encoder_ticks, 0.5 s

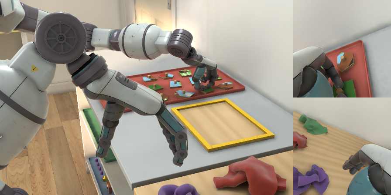R joints 63 54 -7 118 53 -98 27, 681 -398 263, 0 0 -100, 100 0 0, 119, tips 21 -14 152, 30 130 154, 6 130 155. L joints 71 52 -43 89 25 -81 72, 821 499 11, 2 3 -100, -69 -73 -4, 3, tips 24 -39 133, 27 -72 135, 9 -54 93. Torso joints 410. Base. Camera 787 -1026 654, -13 90 -41, 99 12 -4
2762,2659,1963,3396,2649,935,2357,119,21,-14,152,30,130,154,6,130,155,2855,2642,1554,3061,2338,1123,2870,3,24,-39,133,27,-72,135,9,-54,93,410,0,0,2048

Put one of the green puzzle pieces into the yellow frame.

2762,2659,1963,3396,2649,935,2357,119,21,-14,152,30,130,154,6,130,155,2858,2642,1556,3066,2340,1116,2867,0,25,-50,129,28,-62,131,9,-53,89,410,0,0,2048
